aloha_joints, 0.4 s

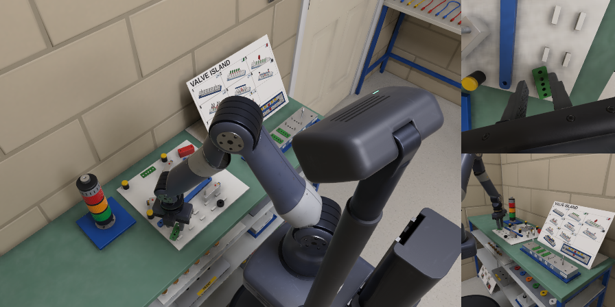R joints -30 41 102 -4 34 92, 421 198 841, 7 -1 -100, -85 -52 -6, 32. Torso joints 498. Base. Camera -132 506 1904, 46 -46 -76, -71 -71 0
[-0.522, 0.711, 1.772, -0.070, 0.600, 1.606, 0.29, 0.498, 0.000, 0.000, 0.000]

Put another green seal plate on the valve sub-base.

[-0.590, 0.675, 1.940, -0.590, 0.316, 2.220, 0.29, 0.498, 0.000, 0.000, 0.000]
